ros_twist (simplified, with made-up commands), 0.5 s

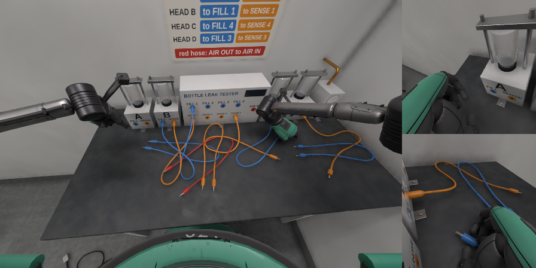R 523 -388 846, 34 -29 -90, -65 -76 0, 13, tips 17 27 106, 17 67 108, 7 43 74, -10 40 66, -21 39 60. L 462 293 978, 21 -16 -96, -58 -82 1, 14, tips 17 -27 107, 17 -67 108, 6 -44 74, -10 -40 66, -21 -39 59. Base. Head 0 47. Camera 108 1 1351, 63 0 -78, 0 -100 0

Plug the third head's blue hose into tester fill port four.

right_twist: {linear: {x: 0.000, y: 0.001, z: 0.000}, angular: {x: 0.00, y: 0.00, z: 0.00}}
right_gripper: {position: 0.006}
right_thumb: {thumb_x: 0.001, thumb_y: 0.007, thumb_z: 0.001}
right_index: {index_x: 0.002, index_y: -0.013, index_z: 0.000}
right_middle: {middle_x: 0.000, middle_y: 0.000, middle_z: 0.000}
right_ring: {ring_x: 0.000, ring_y: 0.000, ring_z: 0.000}
right_little: {little_x: 0.000, little_y: 0.000, little_z: 0.000}
left_twist: {linear: {x: 0.000, y: 0.000, z: 0.000}, angular: {x: 0.00, y: 0.00, z: 0.00}}
left_gripper: {position: 0.014}
left_thumb: {thumb_x: 0.000, thumb_y: 0.000, thumb_z: 0.000}
left_index: {index_x: 0.000, index_y: 0.000, index_z: 0.000}
left_middle: {middle_x: 0.000, middle_y: 0.000, middle_z: 0.000}
left_ring: {ring_x: 0.000, ring_y: 0.000, ring_z: 0.000}
left_little: {little_x: 0.000, little_y: 0.000, little_z: 0.000}
cmd_vel: {linear: {x: 0.000, y: 0.000}, angular: {z: 0.000}}
head: {pan: 0.00, tilt: 0.00}
